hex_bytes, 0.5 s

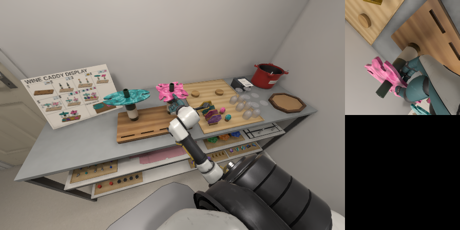R 21 421 517, -40 -17 90, 9 97 22, 12, tips 15 34 124, 23 62 124, 6 59 125, -10 43 56, -22 42 51. Base. Head -35 45. Camera 622, 2 74 68, 100 -3 0

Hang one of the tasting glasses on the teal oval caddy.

800800800800800800B948007D58008007FD8048018338008027EF84B8007EE851800800800800800
